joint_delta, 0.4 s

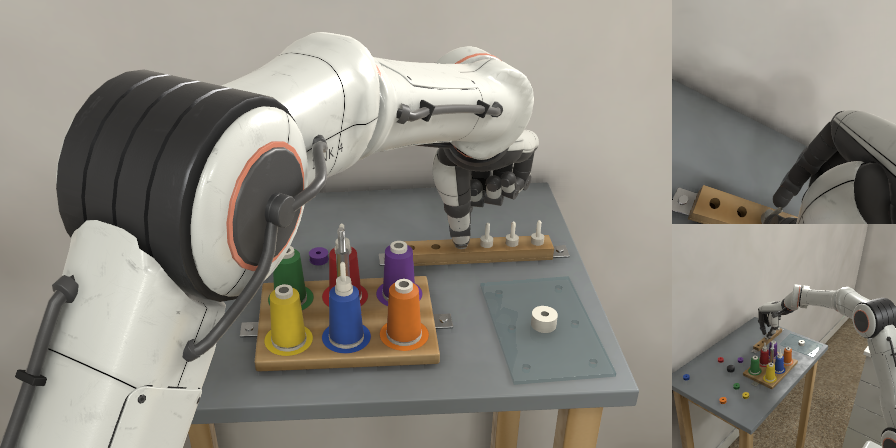R joints 28 34 79 16 32 -42, 769 -307 49, 9 -2 -100, 97 -21 9, 0, tips 21 52 176, 23 83 177, 9 62 105, -14 57 93, -30 56 84. Torso joints 342. Camera -87 -207 627, 83 6 -55, 4 -100 -5

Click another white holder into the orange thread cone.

R500501501503497498502t500498501i500502501m500500501r500500501l500500501
